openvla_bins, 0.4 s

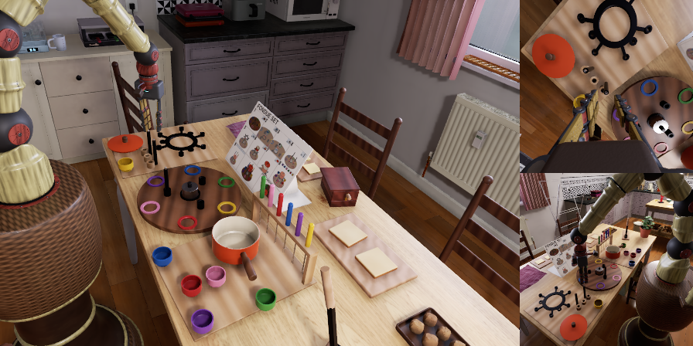R -407 -180 1498, -7 82 57, 98 16 -11, 34. Base. Camera 927, 7 -82 -57

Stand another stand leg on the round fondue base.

127 138 136 128 129 128 65 128 128 128
